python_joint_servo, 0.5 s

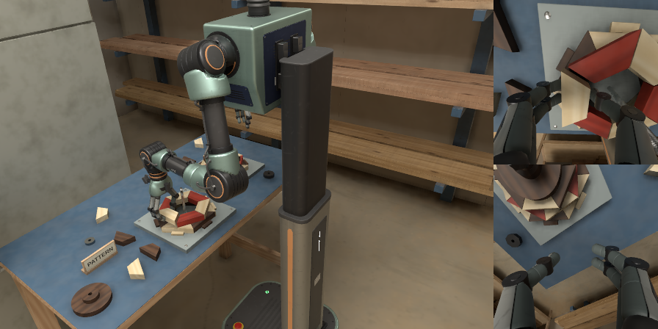R joints -7 21 122 23 -113 43, 361 -300 182, 0 0 -100, 86 -51 0, 48, tips 0 -33 146, 12 32 147, -12 32 147. L joints -22 10 116 9 -94 93, 292 272 73, -1 0 -100, -2 -100 0, 36, tips 0 27 145, 12 -26 146, -12 -26 146. Torso joints 931. Base. Camera -617 961 883, 53 -68 -50, -81 -59 -6
right.servo_j([-0.128, 0.365, 2.137, 0.397, -1.964, 0.745])
right.gripper.move(0.048)
right.move_thumb(0.000, -0.033, 0.146)
right.move_index(0.012, 0.032, 0.147)
right.move_middle(-0.012, 0.032, 0.147)
left.servo_j([-0.388, 0.170, 2.030, 0.163, -1.647, 1.629])
left.gripper.move(0.036)
left.move_thumb(0.000, 0.027, 0.145)
left.move_index(0.012, -0.026, 0.146)
left.move_middle(-0.012, -0.026, 0.146)
torso.move(0.931)
base.move(0.000, 0.000, 0.000)

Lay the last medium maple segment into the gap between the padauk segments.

right.move_thumb(0.000, -0.032, 0.146)
left.servo_j([-0.384, 0.129, 1.984, 0.124, -1.609, 1.605])
left.gripper.move(0.021)
left.move_thumb(0.000, 0.018, 0.142)
left.move_index(0.012, -0.019, 0.145)
left.move_middle(-0.012, -0.019, 0.145)
